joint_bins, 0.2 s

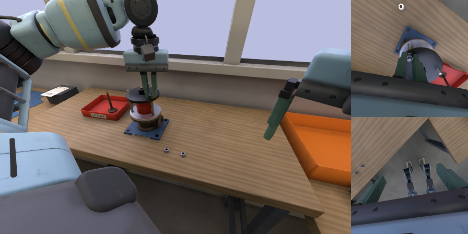R joints 153 9 -84 87 120 -101 82, 432 17 207, 0 0 -100, 0 -100 0, 110. L joints 4 113 51 108 115 -102 -99, 426 400 164, 0 1 -100, -71 70 1, 12. Torso joints 320. Camera 202 62 357, 57 58 -58, 71 -70 0

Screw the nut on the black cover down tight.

128 128 128 128 128 128 128 255 118 125 142 129 125 123 51 0 128
